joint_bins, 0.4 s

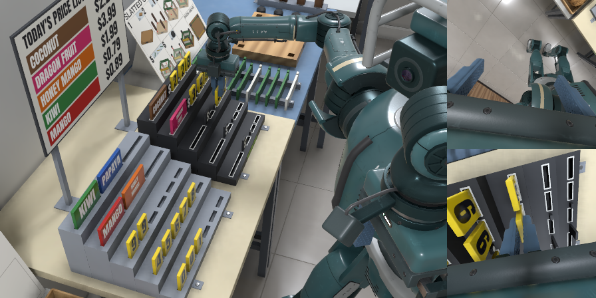R joints 105 109 -106 94 -95 89 -73, 255 -621 133, 0 0 -100, -86 51 0, 7. L joints 13 143 22 94 -30 111 -158, 269 318 543, 0 0 -100, 0 -100 0, 110. Torso joints 421. Base. Camera 516 598 1025, -17 -73 -67, -98 21 1

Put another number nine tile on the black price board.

127 128 125 128 128 125 128 0 128 128 128 127 128 128 128 255 128 128 128 128
